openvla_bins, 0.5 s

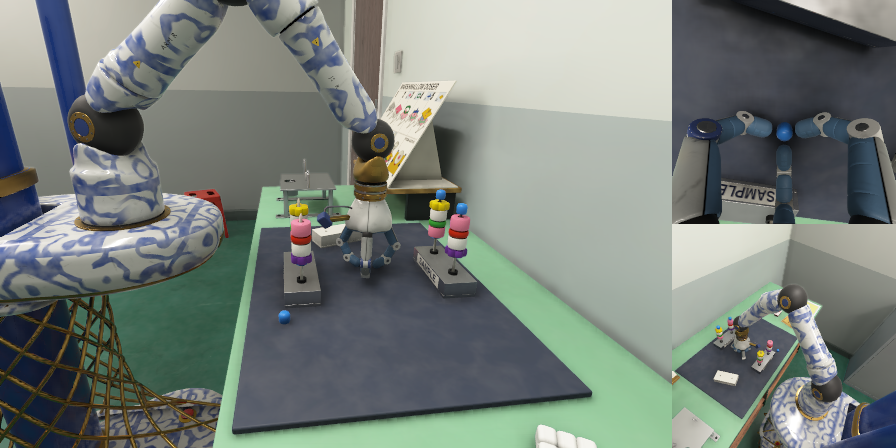R 60 90 727, -2 94 35, 13 -34 93, 28, tips 0 -23 132, 19 11 131, -19 11 131. Base. Camera 353, 2 -94 -35

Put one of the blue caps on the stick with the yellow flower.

128 129 129 128 128 128 24 128 132 129 124 125 129 132 125 129 128 128 128
